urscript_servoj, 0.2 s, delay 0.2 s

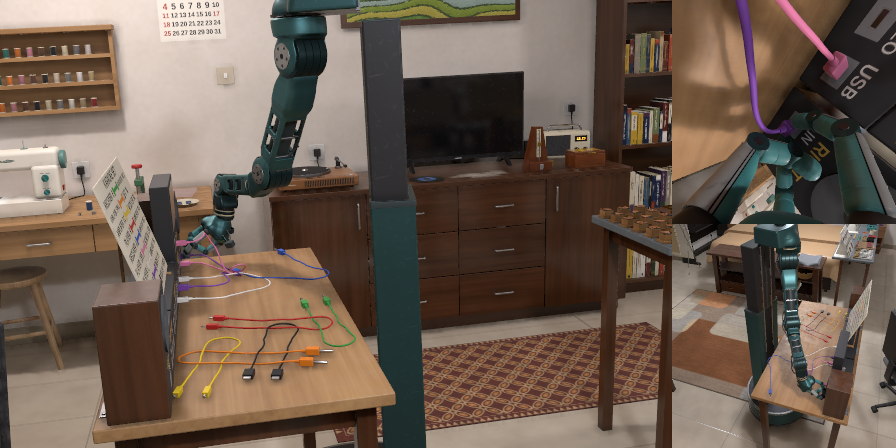R joints 50 25 61 8 -78 -66, 498 -330 36, 74 17 -65, 62 17 76, 26, tips 0 29 105, 17 10 149, -13 8 147. Torso joints 767. Base. Camera -64 1838 628, 5 -97 -23, -100 -4 -5
servoj([0.8801, 0.4279, 1.0573, 0.1420, -1.3671, -1.1522])
rq_move(211)
set_thumb([0.000, 0.029, 0.105])
set_index([0.017, 0.010, 0.149])
set_middle([-0.013, 0.008, 0.147])
set_torso([0.767])
set_base([0.000, 0.000, 0.0000])

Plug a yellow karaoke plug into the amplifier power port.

servoj([0.8810, 0.4287, 1.0596, 0.1435, -1.3757, -1.1501])
rq_move(187)
set_thumb([0.000, 0.030, 0.106])
set_index([0.023, 0.014, 0.150])
set_middle([-0.022, 0.012, 0.151])
set_base([0.000, 0.000, -0.0005])
